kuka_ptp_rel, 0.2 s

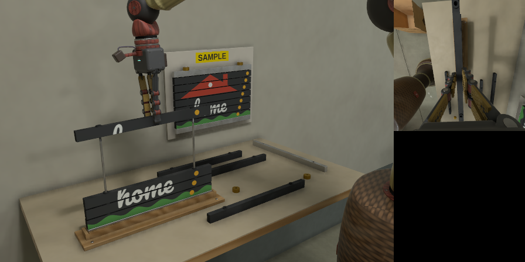R joints -13 28 12 74 0 69 122, 680 156 310, -5 -1 -100, 94 -33 -5, 14. Torso joints 209. Base. Camera 20 820 538, 59 -76 -29, -80 -61 -2

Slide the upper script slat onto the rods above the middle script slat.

PTP_REL {A1 0.06, A2 0.36, A3 0.37, A4 0.14, A5 0.00, A6 -0.87, A7 -0.07}
GRIP(0.0)
